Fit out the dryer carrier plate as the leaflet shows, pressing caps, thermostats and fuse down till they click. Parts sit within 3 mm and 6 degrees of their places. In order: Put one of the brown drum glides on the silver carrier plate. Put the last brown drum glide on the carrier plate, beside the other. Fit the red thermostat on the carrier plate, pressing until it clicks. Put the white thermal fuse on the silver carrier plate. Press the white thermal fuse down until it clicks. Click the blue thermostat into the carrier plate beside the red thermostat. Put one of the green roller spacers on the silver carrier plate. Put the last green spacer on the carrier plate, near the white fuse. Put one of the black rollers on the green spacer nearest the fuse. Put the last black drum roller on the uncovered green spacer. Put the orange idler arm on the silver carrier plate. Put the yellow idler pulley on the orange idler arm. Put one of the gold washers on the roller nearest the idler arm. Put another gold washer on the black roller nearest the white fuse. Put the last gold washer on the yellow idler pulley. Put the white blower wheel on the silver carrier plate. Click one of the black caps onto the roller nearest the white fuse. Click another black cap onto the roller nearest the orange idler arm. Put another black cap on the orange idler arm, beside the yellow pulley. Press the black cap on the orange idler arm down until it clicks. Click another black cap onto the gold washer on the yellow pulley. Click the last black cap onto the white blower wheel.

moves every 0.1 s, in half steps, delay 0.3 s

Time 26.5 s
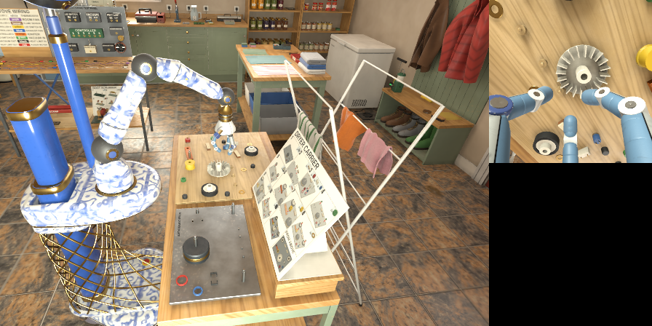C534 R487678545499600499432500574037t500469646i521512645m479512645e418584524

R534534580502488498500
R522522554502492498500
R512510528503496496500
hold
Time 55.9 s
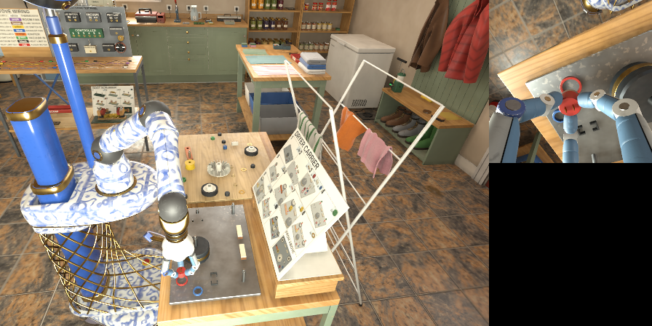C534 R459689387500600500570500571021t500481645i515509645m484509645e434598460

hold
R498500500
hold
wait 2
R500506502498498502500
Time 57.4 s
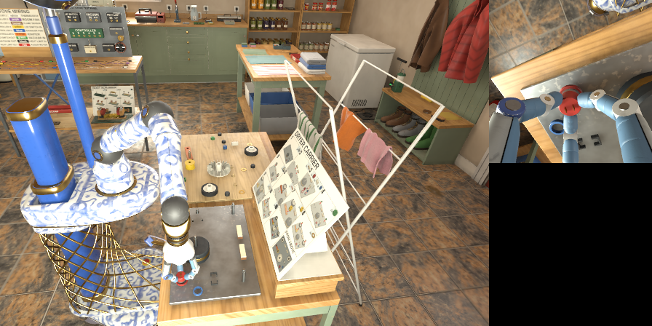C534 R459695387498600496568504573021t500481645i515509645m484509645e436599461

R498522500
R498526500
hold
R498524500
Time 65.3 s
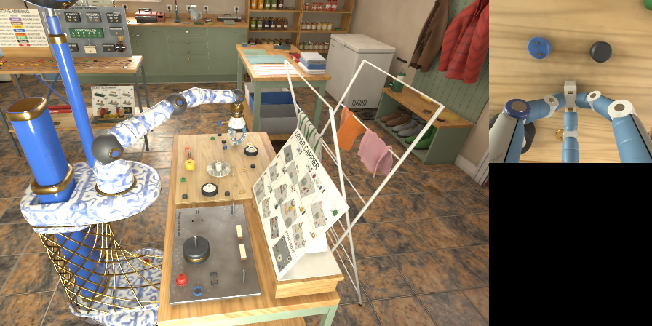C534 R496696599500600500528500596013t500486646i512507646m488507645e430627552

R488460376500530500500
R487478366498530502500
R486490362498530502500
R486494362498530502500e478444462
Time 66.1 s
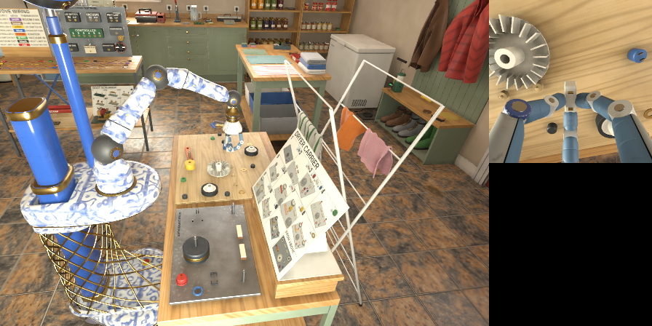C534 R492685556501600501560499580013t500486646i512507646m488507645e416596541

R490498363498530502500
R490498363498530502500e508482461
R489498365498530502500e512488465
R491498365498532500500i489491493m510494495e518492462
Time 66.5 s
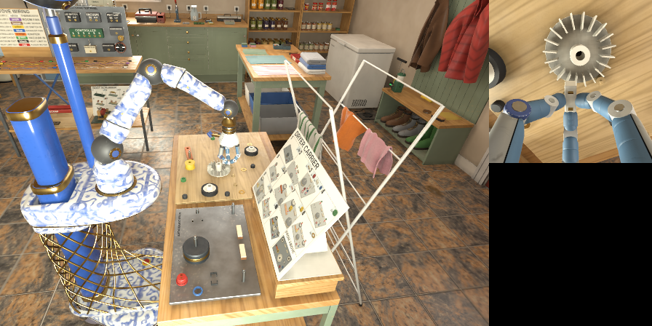C534 R489684527500600501576499565013t500486646i512507646m488507645e415587532

R493498365498530500500e525494459
R493498365498530502500e529500458
R495498366498530502500e536506455
R498498364498530500500e538512453
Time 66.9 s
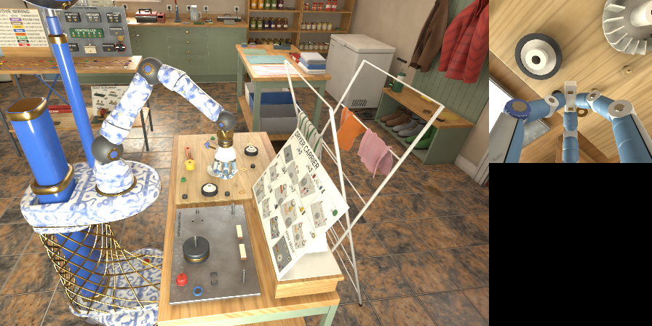C534 R487684498500600501588499547013t500486646i512507646m488507645e417584523

R498500364498530500500e543516450
R497500366500530500500e545520445
R499498366500530500500e546524441
R500498364498530500500e545530434
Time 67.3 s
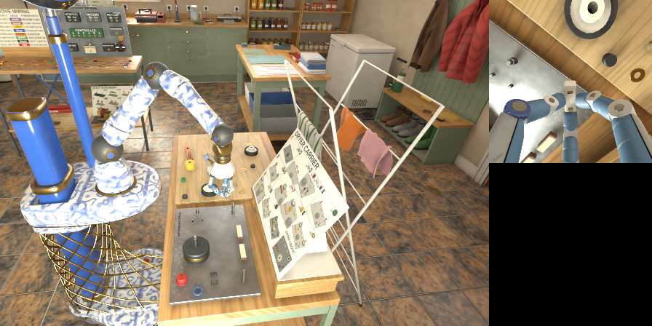C534 R486683470500600500596500526013t500486646i513507646m488507645e425585513

R500500364498530498500e542534430
R498502364498530498500e541538422
R498502364498530500500e538542415
R498504364498530500500e533548408
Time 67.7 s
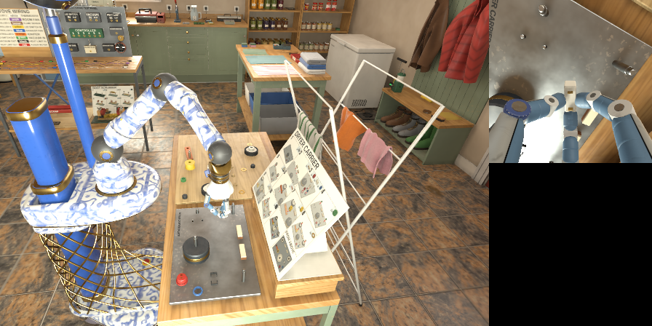C534 R485683441499600501600501505013t500486646i513507646m488507645e434590500

R500510364498530498500e526556403
R501514370498528498500
R501518383498526498500
R501520409498522498500
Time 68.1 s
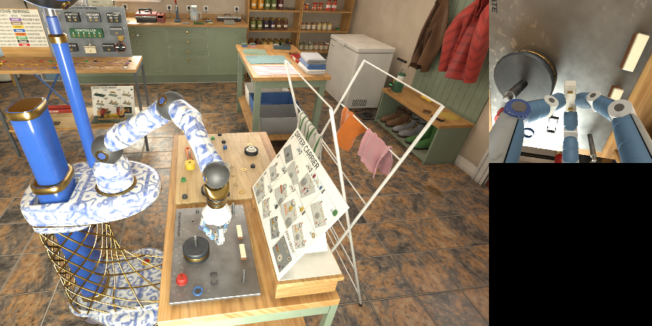C534 R484684412499600501598501483013t500486646i513507646m488507645e442599482

R500518439498514498500
R501510470498508498500
R502504490
R502500498
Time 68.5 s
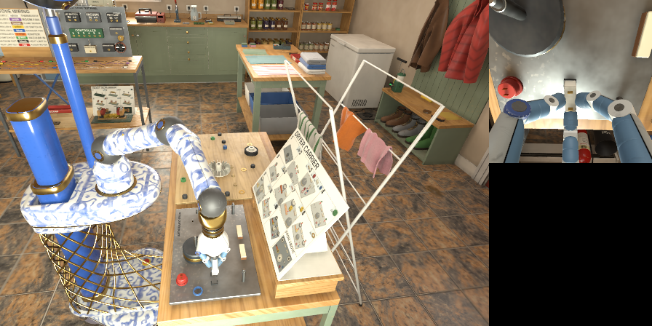C534 R483689389499600501594501465013t500486646i513507646m488507645e444614459

hold
hold
hold
R500512500502500500500m509494495
R500526498504502501500
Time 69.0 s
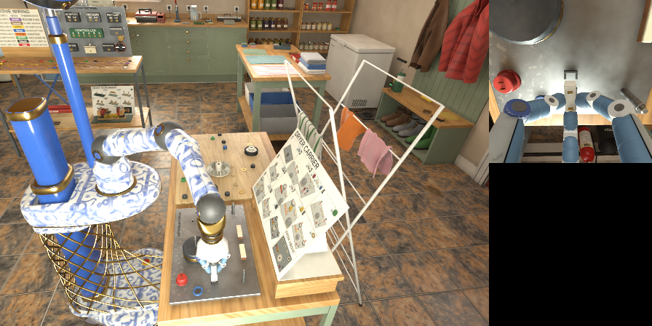C534 R484689387500600500593500464013t500486646i513507646m488507645e444614458

R500532498504502501500
R500530500504502501500
R500524500
R500516500
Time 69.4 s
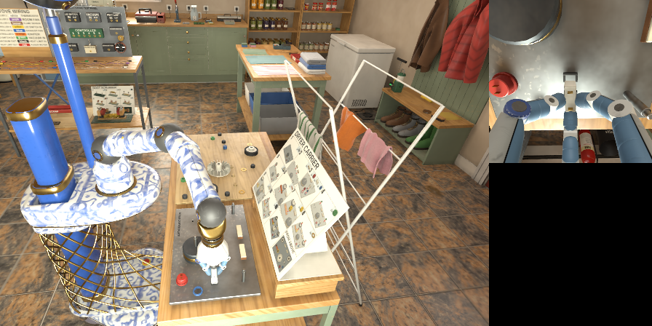C534 R484693387500600502593501463013t500486646i513507646m488507645e444616457

R500508500
hold
hold
Rt500508497i491493495m507495497
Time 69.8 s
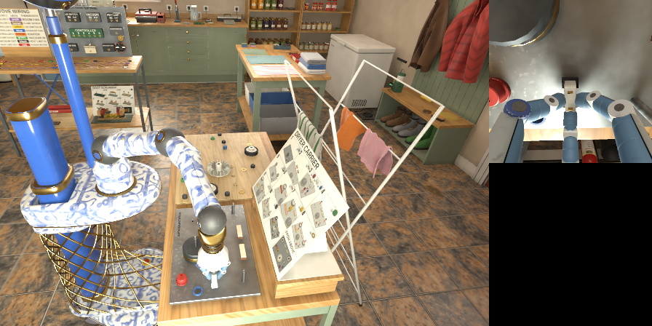C534 R484698387500600504593502462013t500486646i513507646m488507645e445619455

Rt500503499i497497498m502498499
Rt500499500i501500500m499500500
R500500500t500499500i501501500m499501500
Rt500498500i501501500m498501500
Rt500498500i502501500m498501500
Rt500496500i504502500m496502500
Rm497502500
Rt500497500m497502500
Rt500498500i502501500m497502501
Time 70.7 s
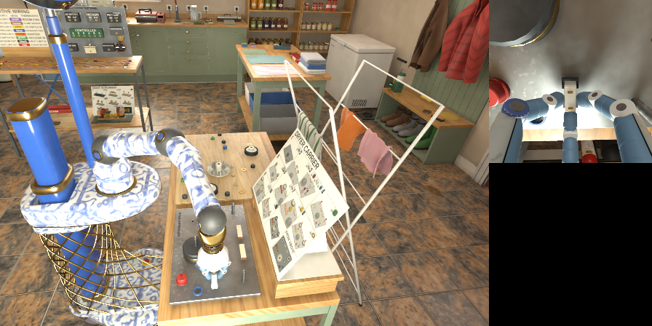C534 R484698387500600503593502462018t500483646i515508646m486508646e445619455

R500498500
R500486500t500499500
R498476500
R488472498498500500500e498486510
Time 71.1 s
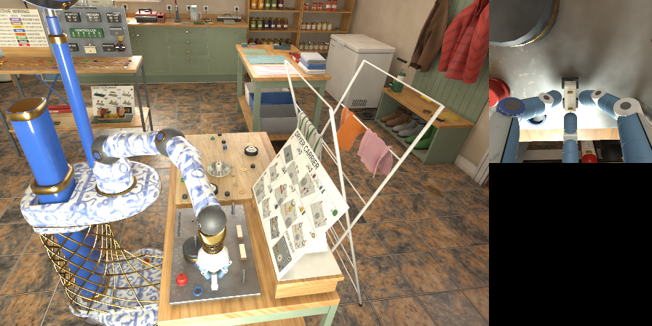C534 R484698387500600503593502462027t500479646i518510646m482510646e445619455

R478478496496500499500
R478494498496500499500
R482510497496500501500
R490520498
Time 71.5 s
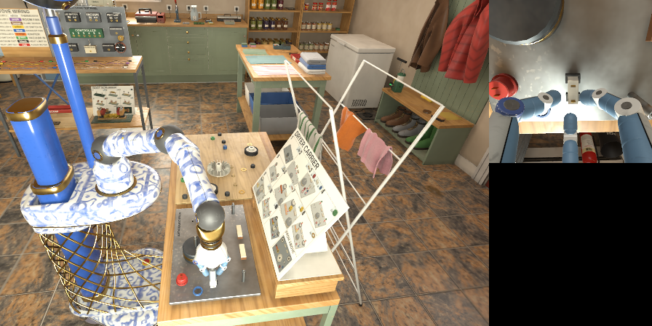C534 R481693387500600502593501462028t500478646i519511646m481511646e444616457

R496520499
R500518500
R498520500500500500500
R498518500i503502503
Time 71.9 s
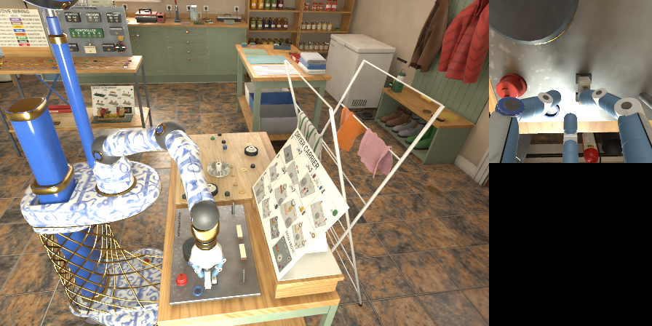C534 R479695386500600500593500462027t500478646i518510646m481511646e444615458

R498516500
R498516498i505502505
Ri506503505
Ri507503506
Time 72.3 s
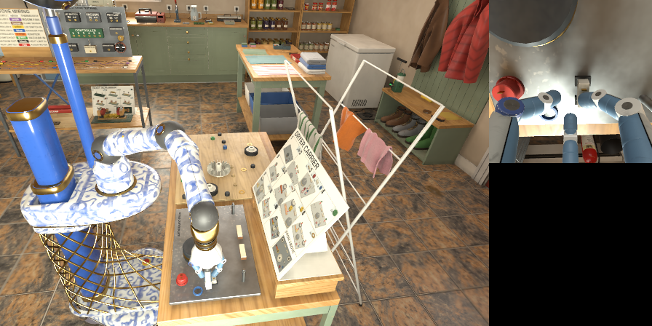C534 R479696387501600500593499463026t500478646i516510643m481511646e445615458

Ri508504506
Ri508504507
R498510498i509505507
R498500498i510505507
R498488500i510505506
R499470506500496502500t500498500i511506504m498501500
R502448535500484502500i507504501
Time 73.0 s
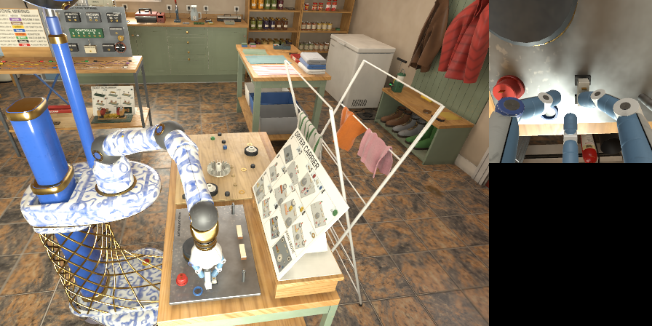C534 R479695387501600500593499462026t500478646i517510646m481511646e444614458

R504434565500472500500i497499497e494444562
R504446600500466500500i494497496
R505464620500464502500
R505482631500462502500i497498498
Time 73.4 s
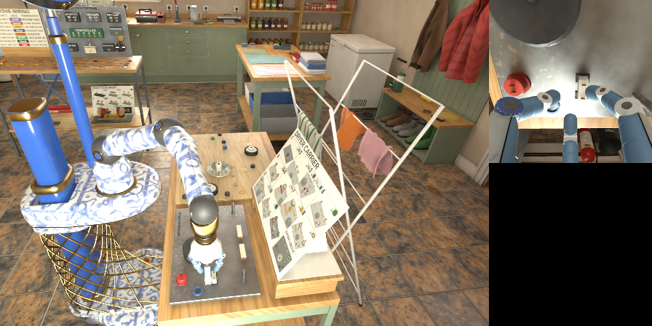C534 R479689389500600500594500467036t500477646i527515651m480511646e443611461

R507490635502462502500e473450595
R507496635502462502500e468458588
R507498635502462502500e463460581
R505500634502462502500e458464572
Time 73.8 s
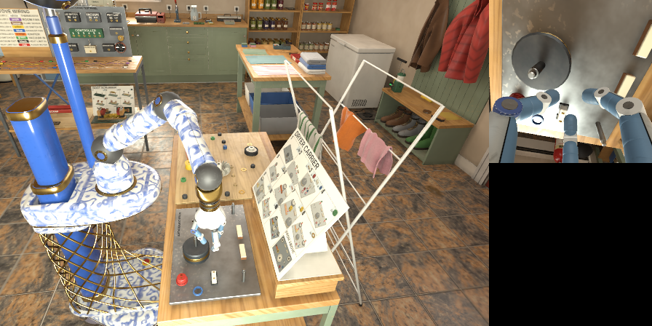C534 R481680415501600499600499495032t500476646i521512647m479512646e438594485

R505500634502462502500e457468566
R505500632502462502500e456474560
R505500632502462500500e457476554
R505500632502464500500
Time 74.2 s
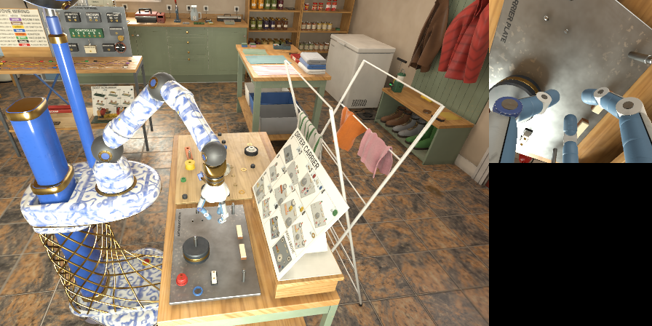C534 R482680443500600499597500523032t500476646i521512647m479512646e430586501

R505500631502464502500
R503500630502462502500
R501500630502462500500e465492539
R499500632500462500500e469496542
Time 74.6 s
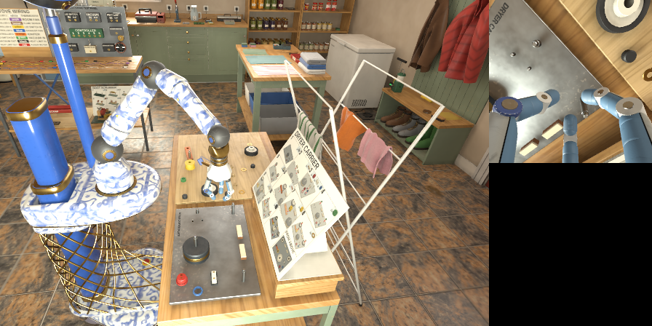C534 R484680468501600499589500545032t500476646i521512647m479512646e422582510

R499500632500464500500e474500538
R499500632502464500500e476502535
R497500629502462500500e480506533
R495500629502462500500e484510536
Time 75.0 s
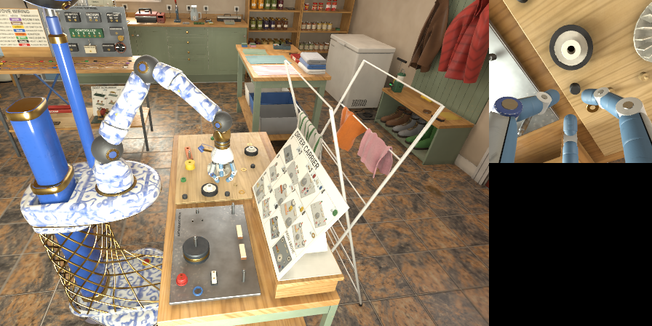C534 R485680496500600499574500568032t500476646i521512647m479512646e415580519

R493500631502464500500
R493500631502464500500
R493500631502462500500
R493504629500462500500
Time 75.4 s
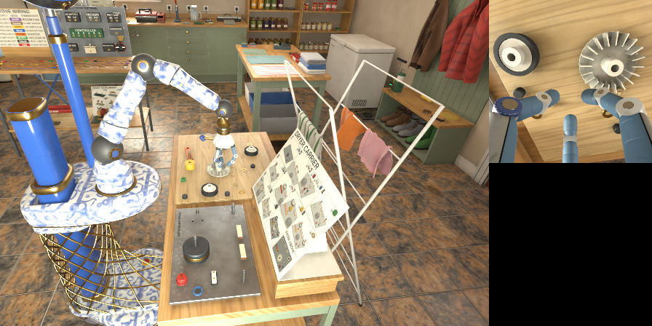C534 R484680524500600499553501585032t500476646i521512647m479512646e411581526

R493508629502464500500e501532547
R493512631502464498500e504540549
R494518627502464498500e508546548
R496526613502466498500
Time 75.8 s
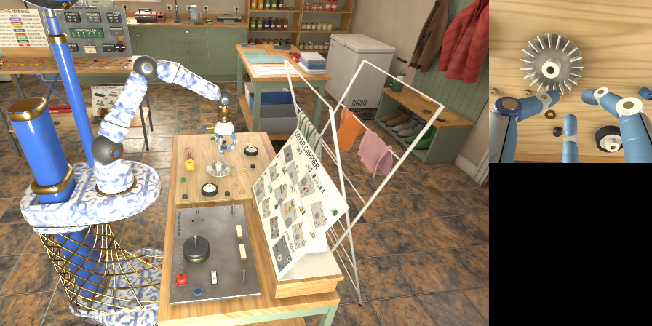C534 R483681555500600499525501597032t500476646i521512647m479512646e410588537

R497532597502470500500
R497528566502478500500
R498522538502488498500
R499510516502494498500
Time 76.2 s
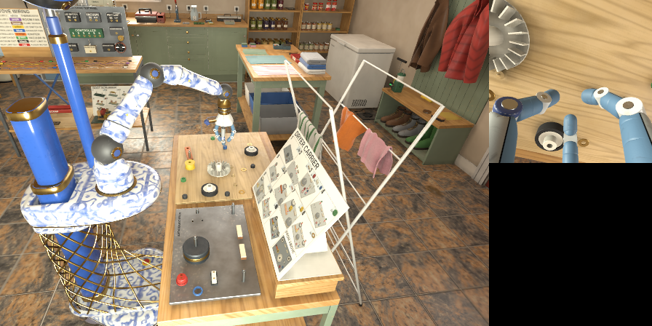C534 R482684578500600499502501600032t500476646i521512647m479512646e412595545

R501504504
hold
hold
hold
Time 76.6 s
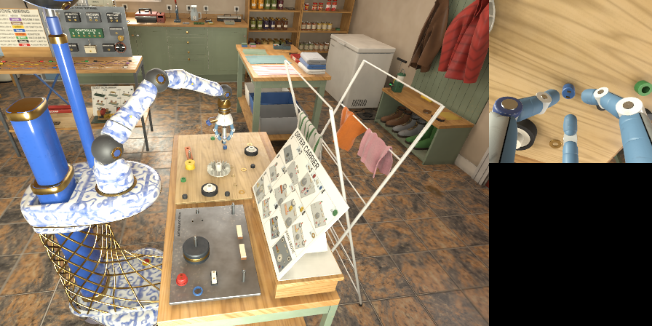C534 R481689588500600499491501600032t500476646i521512647m479512646e414601549

hold
hold
R500498498
hold
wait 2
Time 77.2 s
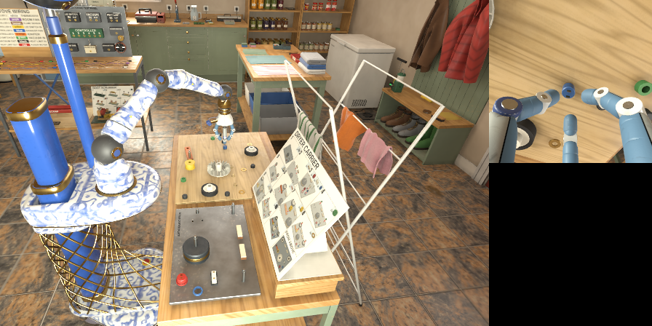C534 R481689588500600500490500600032t500476646i521512647m479512646e414601549

R502510500
R502520498
R502532498
R502536498
R502532498
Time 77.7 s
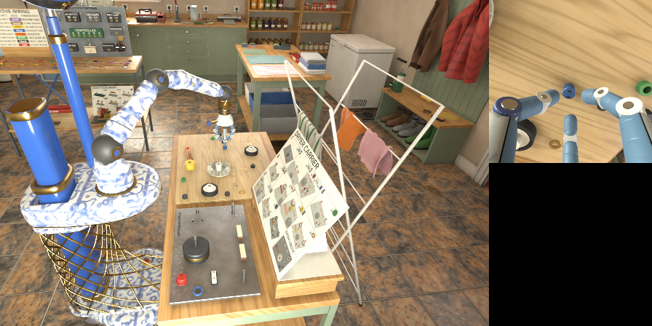C534 R482690588500600500490500600032t500476646i521512647m479512646e414602549

R500522500t500502500i497499500m502499500
R500510500t500508500i492496500m507496500
Rt500504500i497498499m503498499
R500500500t500510496i487492493m514492493
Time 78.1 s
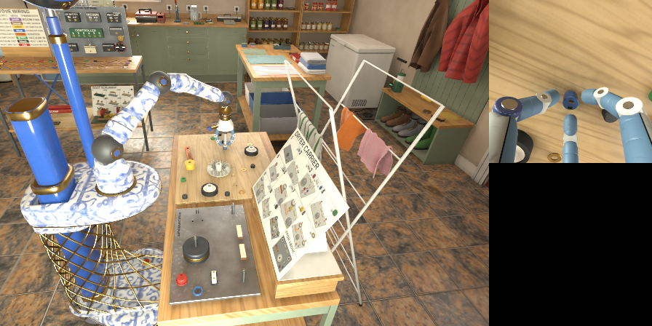C534 R482697587500600500491500600032t500476646i521512647m479512646e416604550

Rt500502500i497498500m503499500
Rt500500501i501501501m499501501
Rt500509496i489494495m510495495
Rt500519490i477487484m522487485
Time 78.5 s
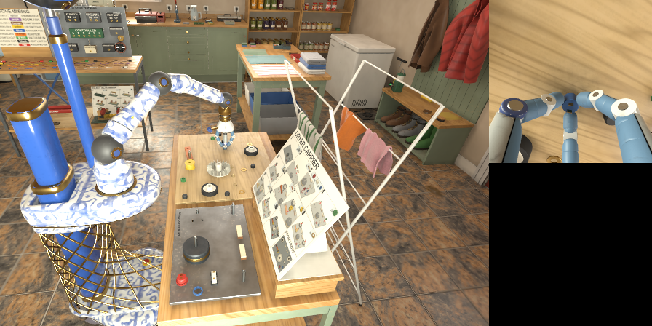C534 R482698588500600500490500600017t500483645i514508645m486508645e416605550

R500498500t500524485i471483477m529483478
R500482500500504500500m527484479
R501460496500508500500i473484479
R501432482500514500500t500522487e484470487
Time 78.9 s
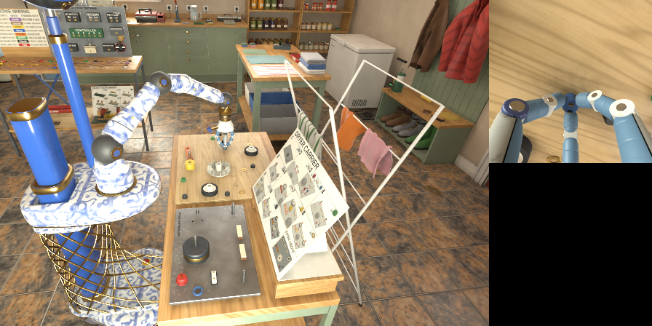C534 R482698588500600500490500600015t500484645i513508645m487508645e416605550

R504416464500522500500m526484480e481460479
R509432431500526500500e485452467
R514462399500528502500e493452458
R518484377500530502500e497458457
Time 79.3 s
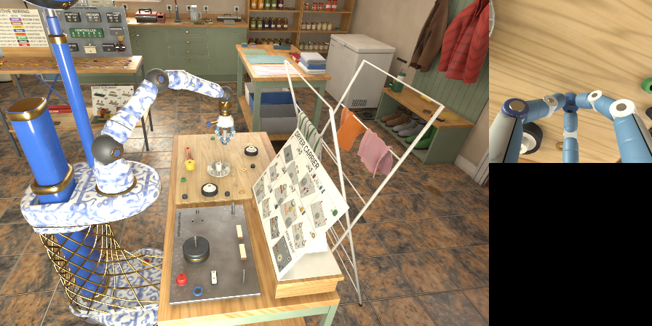C534 R482688585500600500498500600014t500485645i513508645m487508644e414601549

R517492371500532502500
R517496369498532500500
R517498367498532500500
R517500369498530502500
